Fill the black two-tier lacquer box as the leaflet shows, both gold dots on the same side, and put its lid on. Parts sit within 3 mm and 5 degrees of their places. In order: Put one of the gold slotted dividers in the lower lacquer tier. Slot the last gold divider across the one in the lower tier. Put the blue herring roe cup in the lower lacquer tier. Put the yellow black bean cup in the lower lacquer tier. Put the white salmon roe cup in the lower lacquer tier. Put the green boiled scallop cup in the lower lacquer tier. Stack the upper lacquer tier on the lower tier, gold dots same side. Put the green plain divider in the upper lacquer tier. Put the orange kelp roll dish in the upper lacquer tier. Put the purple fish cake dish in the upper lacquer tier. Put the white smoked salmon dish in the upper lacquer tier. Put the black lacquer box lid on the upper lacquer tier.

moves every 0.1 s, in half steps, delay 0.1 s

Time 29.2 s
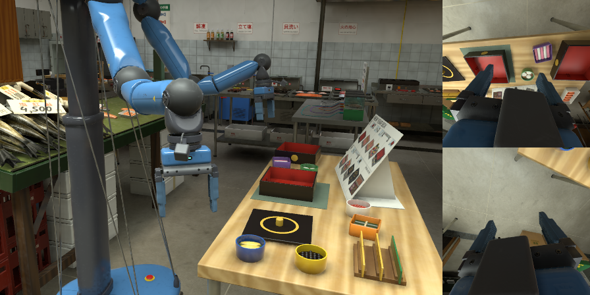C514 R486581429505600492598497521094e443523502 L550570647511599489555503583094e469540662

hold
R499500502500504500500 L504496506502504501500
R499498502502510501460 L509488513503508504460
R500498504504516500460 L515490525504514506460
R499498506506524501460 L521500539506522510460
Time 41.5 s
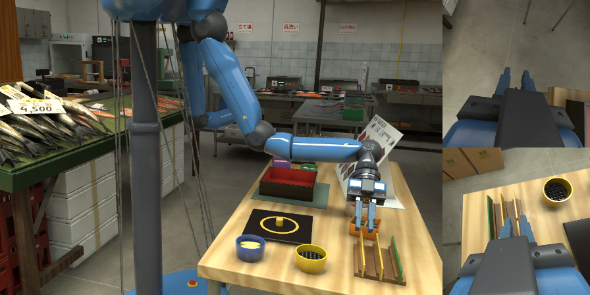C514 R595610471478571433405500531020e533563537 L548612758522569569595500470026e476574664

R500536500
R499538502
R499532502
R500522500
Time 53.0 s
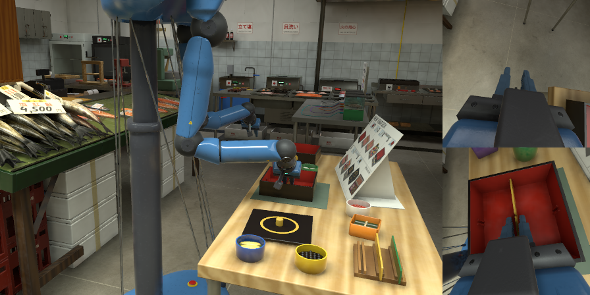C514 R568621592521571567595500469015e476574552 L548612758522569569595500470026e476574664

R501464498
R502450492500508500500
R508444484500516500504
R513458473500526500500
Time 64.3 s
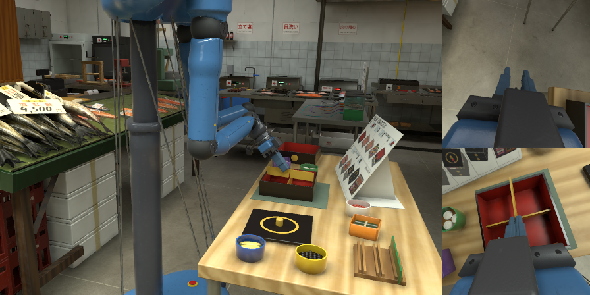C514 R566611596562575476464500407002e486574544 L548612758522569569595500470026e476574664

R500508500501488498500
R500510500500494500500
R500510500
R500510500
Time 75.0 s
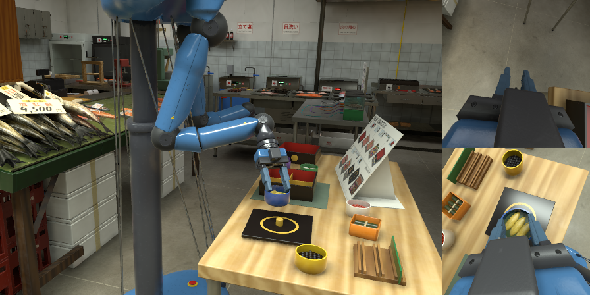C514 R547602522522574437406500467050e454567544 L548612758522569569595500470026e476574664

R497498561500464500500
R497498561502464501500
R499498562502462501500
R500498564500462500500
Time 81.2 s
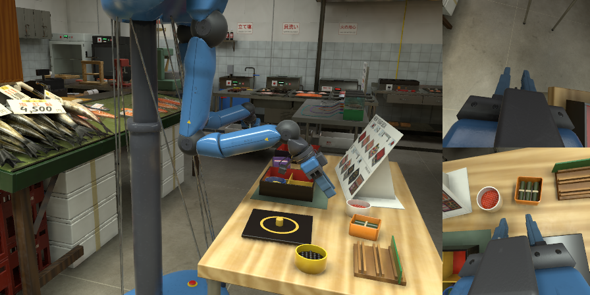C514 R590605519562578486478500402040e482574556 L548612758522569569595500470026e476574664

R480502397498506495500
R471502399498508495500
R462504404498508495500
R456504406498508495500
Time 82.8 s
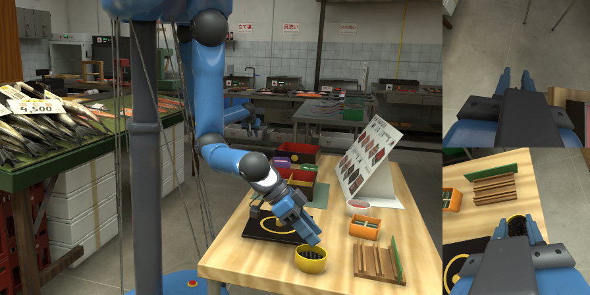C514 R562610459567571479470500404040e493575546 L548612758522569569595500470026e476574664

hold
R500510500
R499524502
R499532502
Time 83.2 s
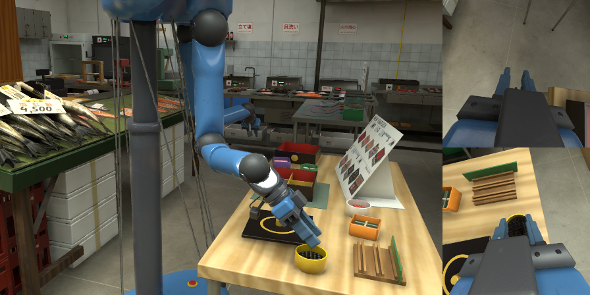C514 R562613460567571479470499405040e493575546 L548612758522569569595500470026e476574664

R498534499
R498528499
R500520500501502498512
hold
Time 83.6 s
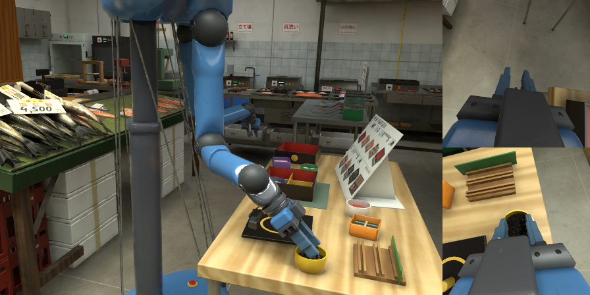C514 R562619459568571479470500405040e493575546 L548612758522569569595500470026e476574664

hold
R500500500
hold
hold
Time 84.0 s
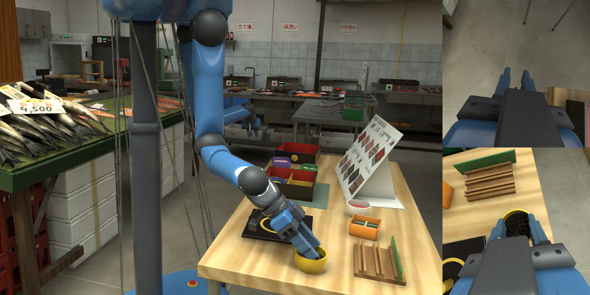C514 R562620460568570478470500405050e493575547 L548612758522569569595500470026e476574664

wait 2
R501486503
R505470507500498500500
R521458526500494500500
R537456549500492500500
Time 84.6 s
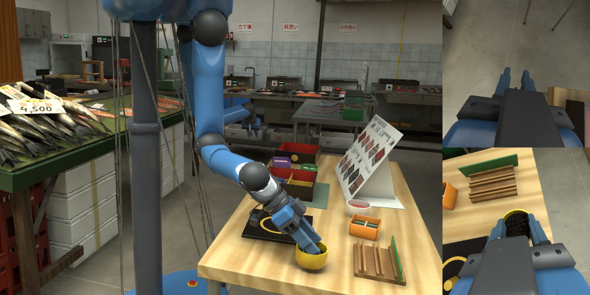C514 R564614462568571480471500404050e493575548 L548612758522569569595500470026e476574664

R549460568500488500500
R557468580500484500500
R560476588500480500500
R560482593500478500500
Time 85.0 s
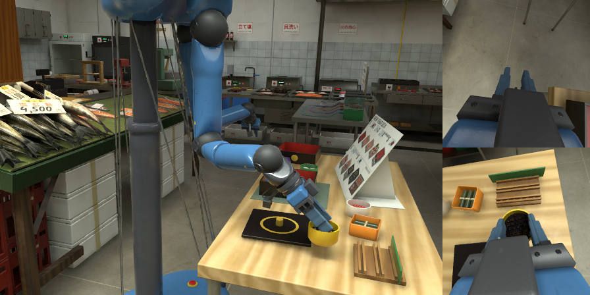C514 R576607479569571487482500402050e491575552 L548612758522569569595500470026e476574664

R556486596501476498500
R551486598501476498500
R545488601501476498500
R541490604501474498500
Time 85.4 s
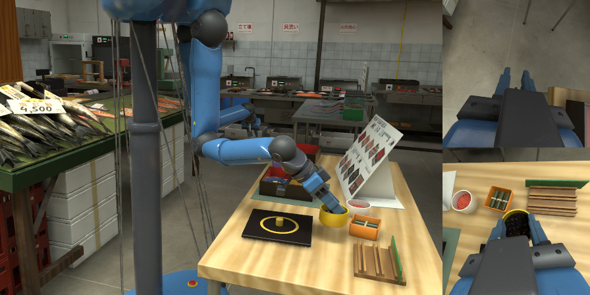C514 R588605501570571500500500400050e488575555 L548612758522569569595500470026e476574664

R533490607500474500500
R526488608500474500500
R516490610501474498500
R509490611501476498500
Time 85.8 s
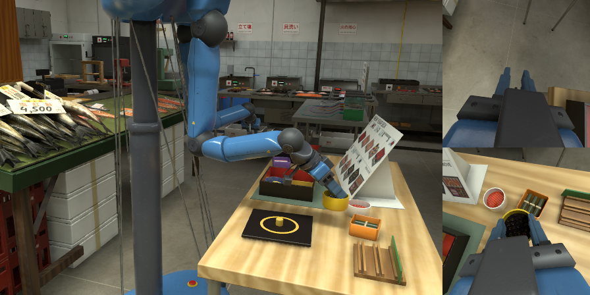C514 R594603524569571513519500402050e485575556 L548612758522569569595500470026e476574664

R500490611501480498500
R494490610502482501500
R490490608502484501500
R486492608501486498500
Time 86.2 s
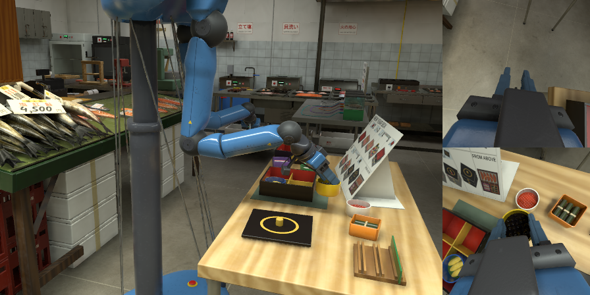C514 R593601548566571522532500405050e478574555 L548612758522569569595500470026e476574664

R483492609501488498500
R484492608501490498500
R484494608500490500500
R484494608502492501500
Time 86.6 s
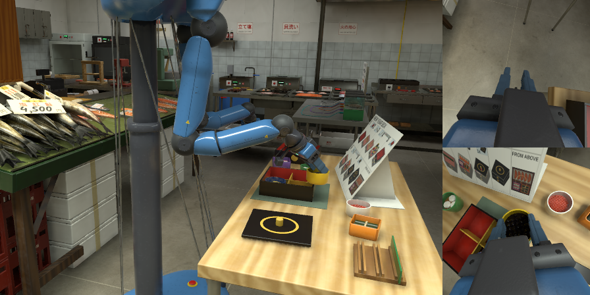C514 R589600572565571527539499408050e473573551 L548612758522569569595500470026e476574664

R486496608503492499500
R488498608501492498500
R491502598500494500500
R493504583502494501500
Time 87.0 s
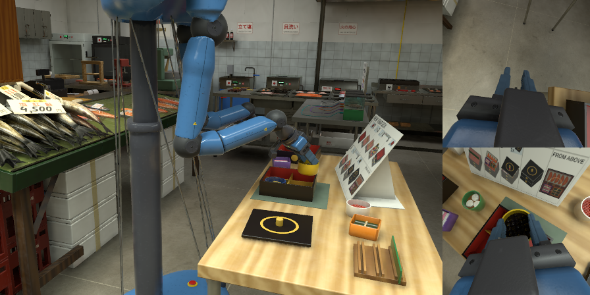C514 R587600595564571530543499410050e477574546 L548612758522569569595500470026e476574664

R497512558
R498514532
R498510513500498500500
hold
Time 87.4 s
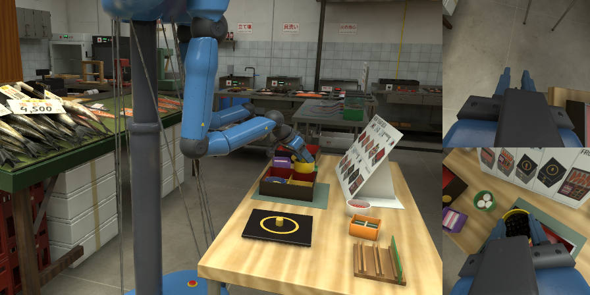C514 R586602604563571532545500411050e481574546 L548612758522569569595500470026e476574664

hold
R500498500
hold
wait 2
R500510500
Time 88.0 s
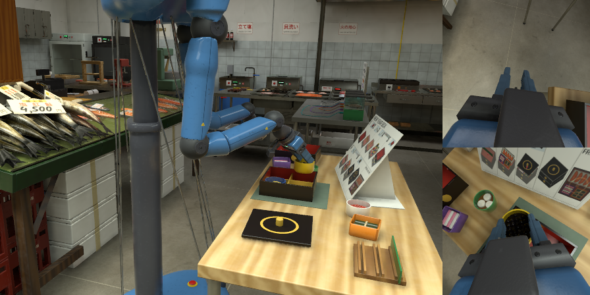C514 R586602604563571532545500411050e481574546 L548612758522569569595500470026e476574664

R500522500
R500532500
R500538500
R498540499
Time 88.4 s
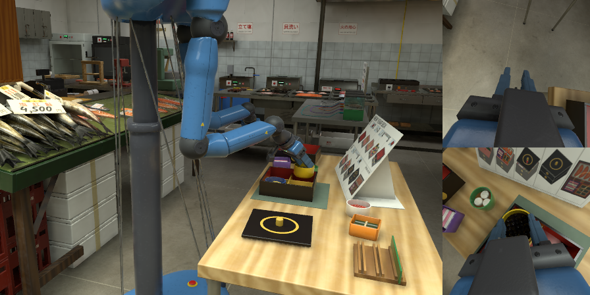C514 R587609604563571532545500411050e480574546 L548612758522569569595500470026e476574664

R498536499
R498530499
R498524499
R500516500
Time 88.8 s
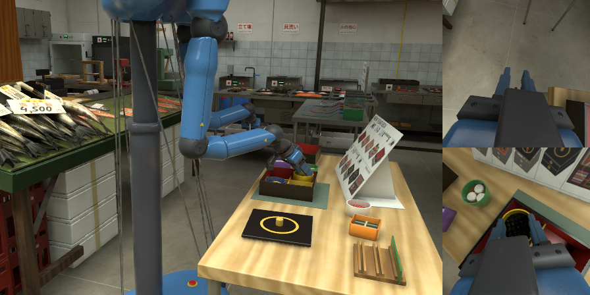C514 R586616604563571532545500411050e480574546 L548612758522569569595500470026e476574664

R500508500
R500502500
hold
hold
R498502499499500502490
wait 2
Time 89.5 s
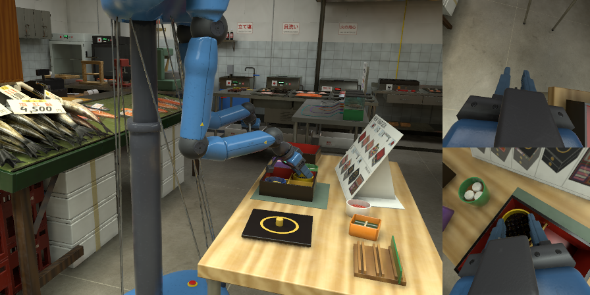C514 R587618604563571532545500411050e480574546 L548612758522569569595500470026e476574664

hold
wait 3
R500498500
hold
hold
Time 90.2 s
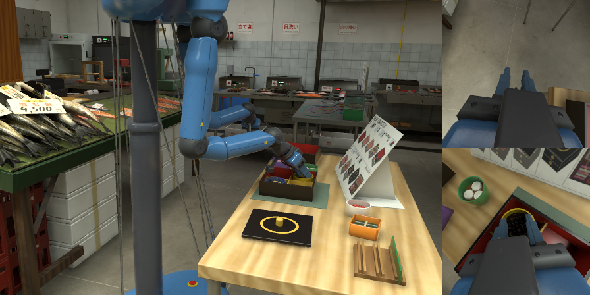C514 R586618604562571532545500411040e480574546 L548612758522569569595500470026e476574664

hold
R500482500
R501464498
R508452484500504500500
R520446463500508500500
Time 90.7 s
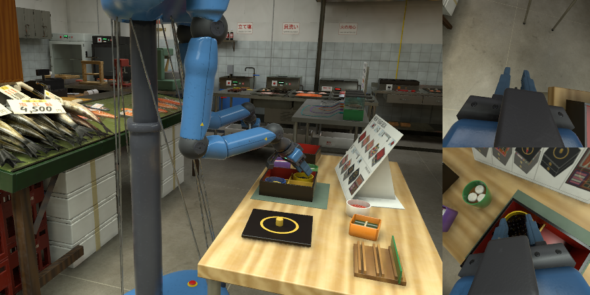C514 R587611602563571531544500410040e480574546 L548612758522569569595500470026e476574664

R534454439500514500500
R544470417500520500500
R549482408500522500500
R548490403500522500500
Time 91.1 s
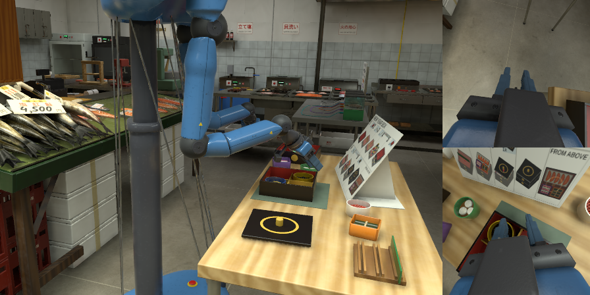C514 R596604586566571523532501405040e482574549 L548612758522569569595500470026e476574664

R548496403498522499500
R548496403498522499500
R548498403498524499500
R548502403498524499500
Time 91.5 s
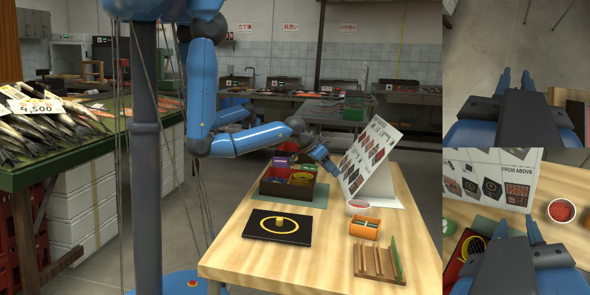C514 R607603565569571512516500401040e487575552 L548612758522569569595500470026e476574664

R548506403500524500500
R547510407500522500500
R542516418498520499500
R532524433498516499500
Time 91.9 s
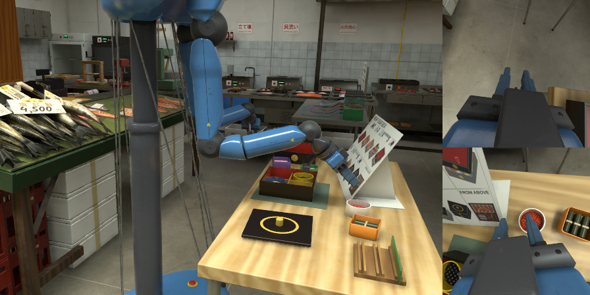C514 R617605545570571501500500400040e496575551 L548612758522569569595500470026e476574664

R519530460500510500500
R508528484
R503516495498502499500
hold
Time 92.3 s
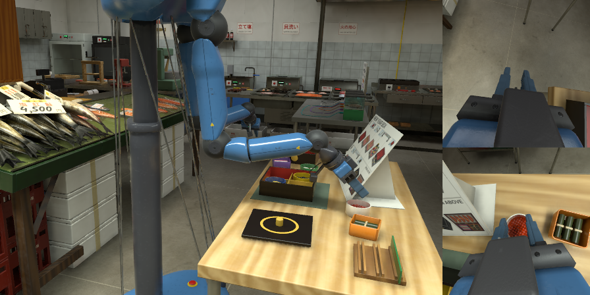C514 R619610539570571497496500400040e499575551 L548612758522569569595500470026e476574664

hold
hold
hold
R499512502
R499524502
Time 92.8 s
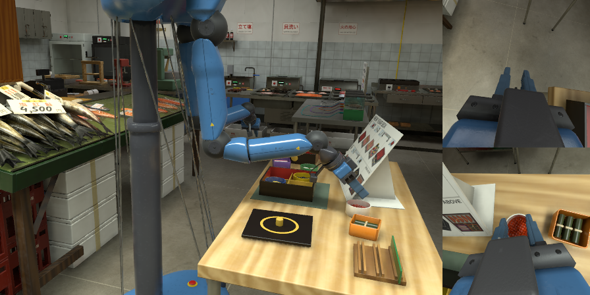C514 R619611539571571497496500400040e499575551 L548612758522569569595500470026e476574664

R499532502
R500534500
R500528500
R500520500500500500512
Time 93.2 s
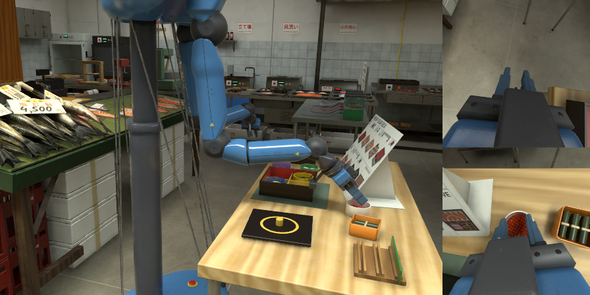C514 R619618539570571497496500400040e499575551 L548612758522569569595500470026e476574664

R500510500
hold
hold
hold
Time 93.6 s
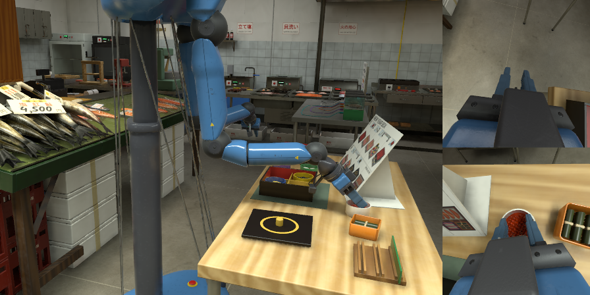C514 R619620539571571497496500400049e499575551 L548612758522569569595500470026e476574664

hold
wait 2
R498482499
R496464505
R487446518500496500500
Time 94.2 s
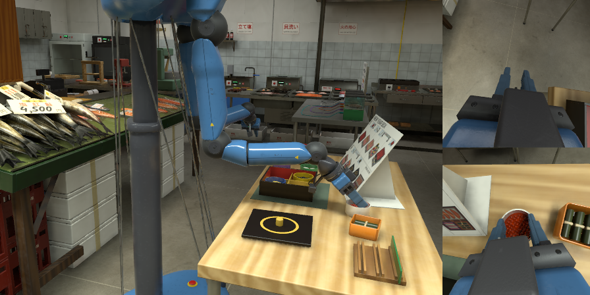C514 R619617539570571497496500400050e498575551 L548612758522569569595500470026e476574664

R472438535500492500500
R454442558501488498500
R443452577501484498500
R434466586500482500500
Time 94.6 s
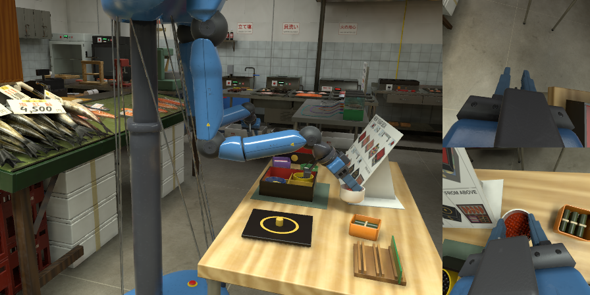C514 R612605549571571502503500400050e489575552 L548612758522569569595500470026e476574664

R433476590500482500500
R433484590500482500500
R430486591500480500500
R430488591500480500500
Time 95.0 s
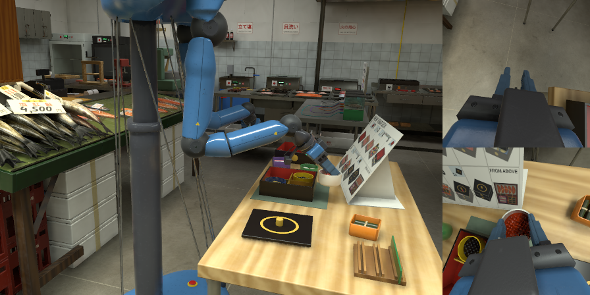C514 R597600568570571511516499401050e477574549 L548612758522569569595500470026e476574664

R430488591502480501500
R430488591503480499500
R430488591501480498500
R430492591500480500500
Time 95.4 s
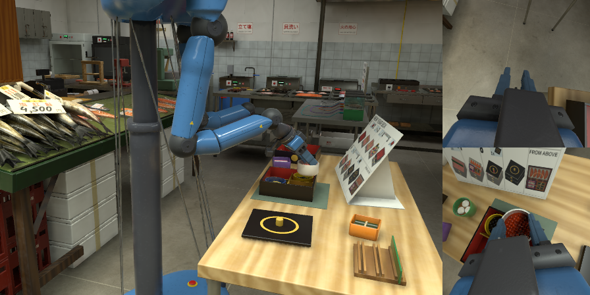C514 R582598588568571521530500404050e471572541 L548612758522569569595500470026e476574664

R430498591502480501500
R436506583502482501500
R447516570500484500500
R465524545500490500500
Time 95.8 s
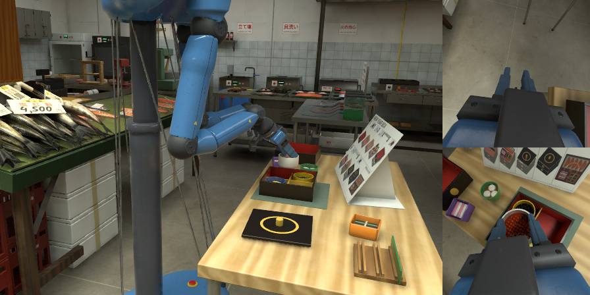C514 R568598606564571529542500409050e474572534 L548612758522569569595500470026e476574664

R482526523502494501500
R492518507
hold
hold
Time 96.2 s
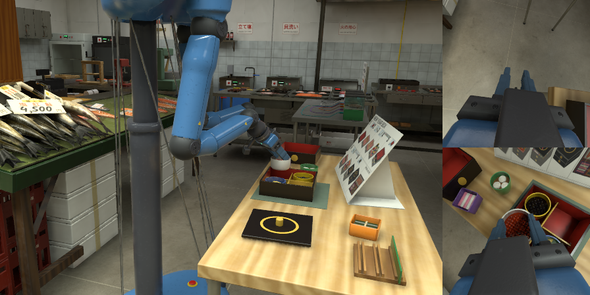C514 R564603611563571532545500411050e474571533 L548612758522569569595500470026e476574664

hold
hold
R499510502
R497522501501500498500
R498532499
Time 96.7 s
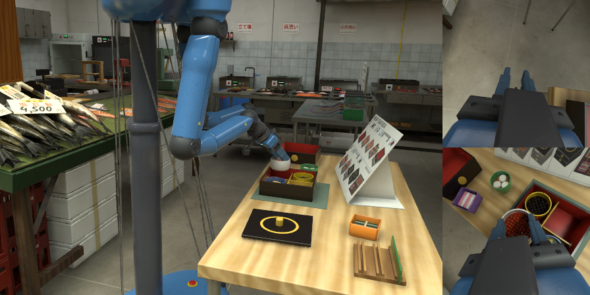C514 R564604611563571532545500411050e474571532 L548612758522569569595500470026e476574664

R498538499
R500540500
R500536500
R500530500
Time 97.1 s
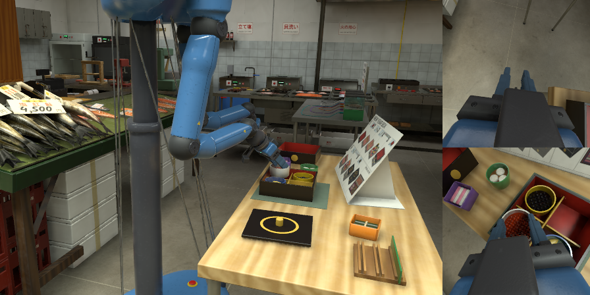C514 R564613611563570533545500411050e474571532 L548612758522569569595500470026e476574664

R498524499
R498516499
R498510499
hold
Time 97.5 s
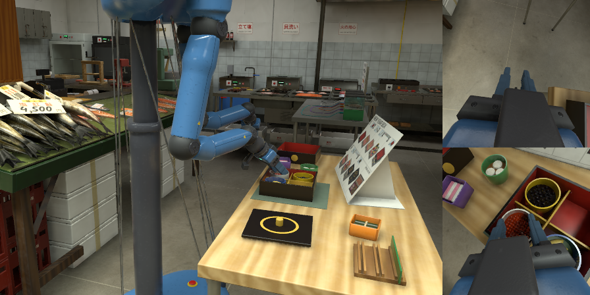C514 R564618611563570533545500411050e474571532 L548612758522569569595500470026e476574664

hold
R500500500500500500490
hold
hold
hold
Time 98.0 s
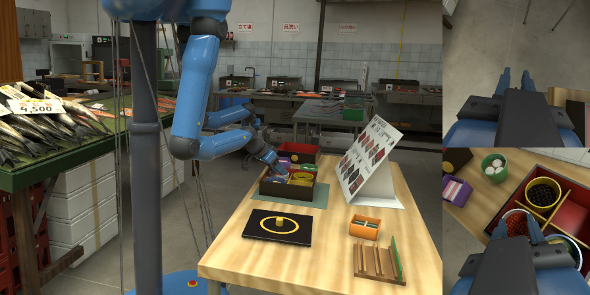C514 R564618611563570532545500411040e474571532 L548612758522569569595500470026e476574664

R500500500
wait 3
R500482500
R502464501
R515450511
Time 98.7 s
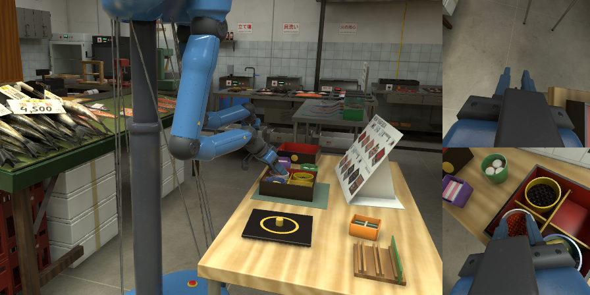C514 R564615611563570533545500411040e474571532 L548612758522569569595500470026e476574664

R532442526
R554452546501500498500
R571468561
R579482567501498498500
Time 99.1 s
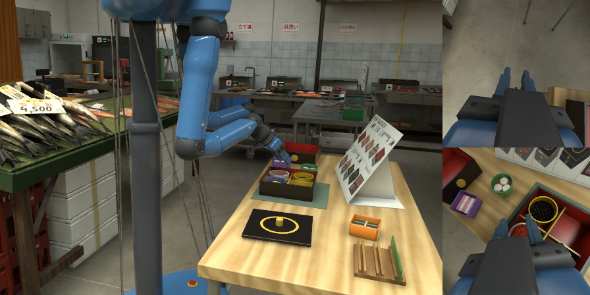C514 R573605618564569533546500411040e483574543 L547612758522569569595500470026e476574664

R581490567502498496500
R581498567
R577504566501500498500
R567514559501500498500
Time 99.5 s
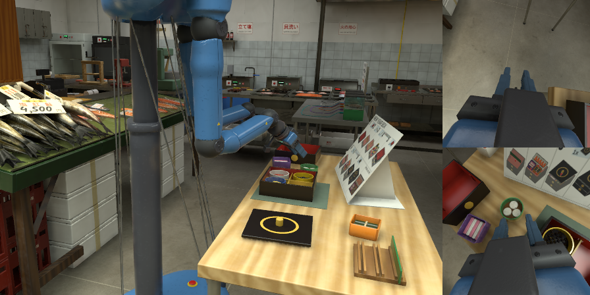C514 R591603634565568534546500411040e498574559 L548612758522569569595500470026e476574664

R555524546501500498500
R534530527501500498500
R513530511
R499518502
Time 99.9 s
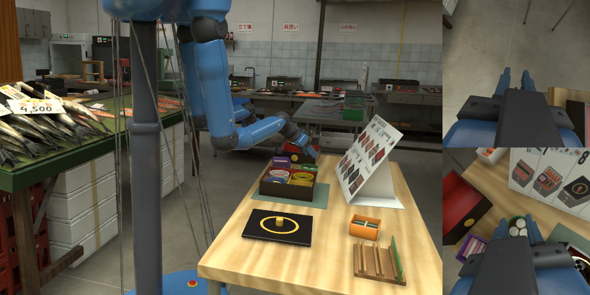C514 R601609642566567534546500411040e505573566 L548612758522570569595500470026e476574664

hold
R498502499
hold
R500500500
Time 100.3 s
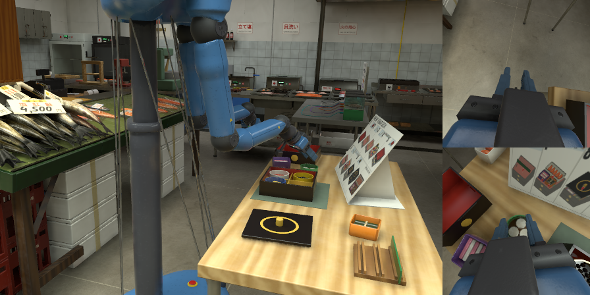C514 R601610642566567534546500411040e505573566 L548612758522569569595500470026e476574664

hold
hold
R500510500
R502524501
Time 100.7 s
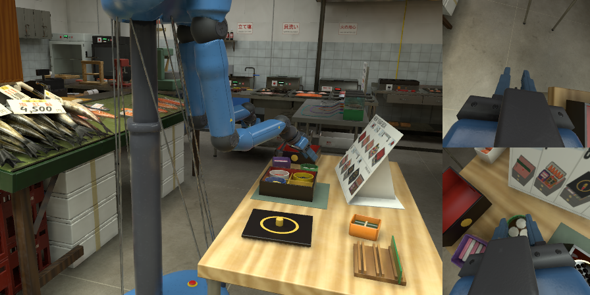C514 R601610642566567534546500411040e505573566 L548612758522569569595500470026e476574664

R503532499
R501534498
R498528499
R498520499500500500512
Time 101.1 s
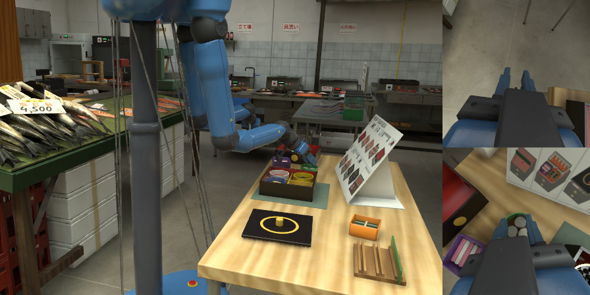C514 R601617642566567534546500411040e506573566 L548612758522569569595500470026e476574664

R500510500
R500502500
hold
hold
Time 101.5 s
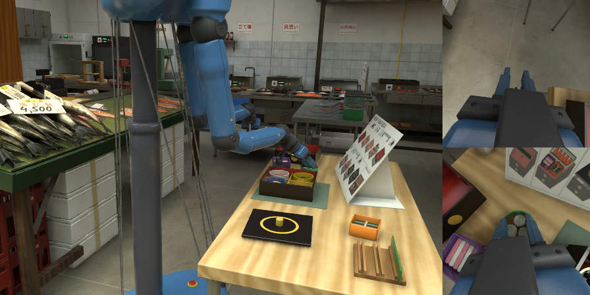C514 R601619642566567534546500411047e506573566 L548612758522569569595500470026e476574664

hold
hold
hold
R500486500
R499470497
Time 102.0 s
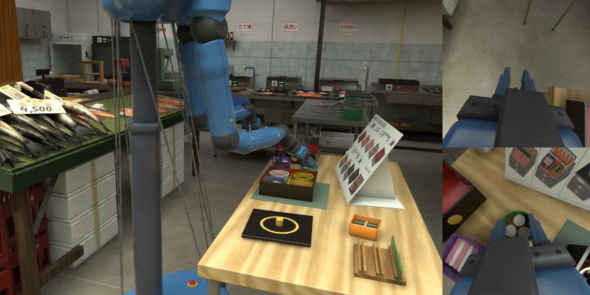C514 R601619642566567534546500411050e506573566 L548612758522569569595500470026e476574664

R495450487
R490440471
R482438449
R474444430
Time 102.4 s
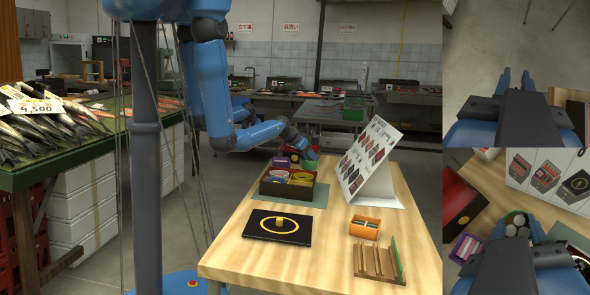C514 R599607636566567534546500411050e502574562 L548612758522569569595500470026e476574664

R471454417
R470466410
R468474409
R467480407
